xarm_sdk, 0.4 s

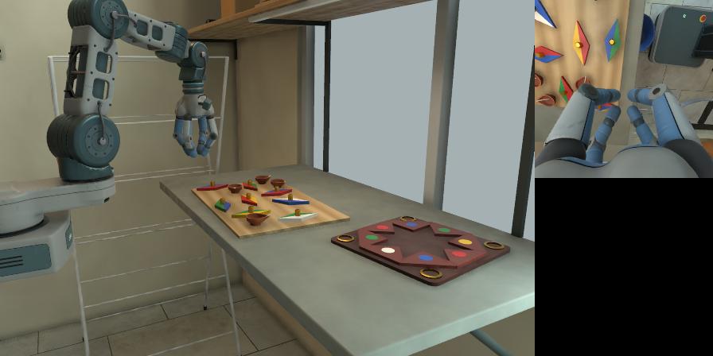R 519 207 158, 0 0 -100, -78 63 0, 23, tips 0 -21 157, 21 0 158, 0 21 158, -21 0 158. Base. Camera 213 -996 368, 39 89 -23, 92 -40 -2
arm.set_servo_cartesian([519.1, 207.3, 157.7, -180.0, 0.2, -128.8])
arm.set_gripper_position(124)
arm.move_thumb(0.0, -21.1, 157.3)
arm.move_index(21.4, 0.0, 157.6)
arm.move_middle(0.0, 21.4, 157.5)
arm.move_ring(-20.9, 0.0, 157.6)
base.move(0.0, 0.0, 0.0)

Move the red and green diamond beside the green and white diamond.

arm.set_servo_cartesian([545.7, 216.1, 145.8, -180.0, 0.2, -128.7])
arm.set_gripper_position(123)
arm.move_thumb(0.0, -21.3, 157.4)
arm.move_index(21.2, 0.0, 157.8)
arm.move_middle(0.0, 21.2, 157.7)
arm.move_ring(-21.2, 0.0, 157.7)
